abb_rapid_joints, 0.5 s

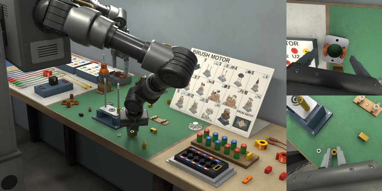R joints 64 51 -121 118 -18 -32 -110, 361 -219 900, 21 38 -90, 87 -49 0, 17. L joints 83 14 -128 41 -57 24 -55, 660 298 966, 0 0 -100, -3 -100 0, 104. Torso joints 927. Base. Camera -479 -1361 1678, 57 72 -40, 79 -61 1
T_ROB_R: MoveAbsJ [63.9,50.7,-121.0,118.4,-17.7,-31.7,-110.2], vmax, fine, tool0;
T_ROB_R: g_MoveTo 16.9;
T_ROB_L: MoveAbsJ [83.3,13.6,-128.4,41.1,-56.5,23.9,-54.9], vmax, fine, tool0;
T_ROB_L: g_MoveTo 104.2;
Set_torso [927.1];
Set_base [0.0,0.0,0.0];

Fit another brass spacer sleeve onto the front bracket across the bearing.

T_ROB_R: MoveAbsJ [66.0,51.5,-120.7,121.0,-20.2,-32.3,-107.9], vmax, fine, tool0;
T_ROB_R: g_MoveTo 11.9;
T_ROB_L: MoveAbsJ [83.3,13.6,-128.3,41.2,-56.5,23.9,-54.9], vmax, fine, tool0;
Set_base [0.1,0.0,0.0];
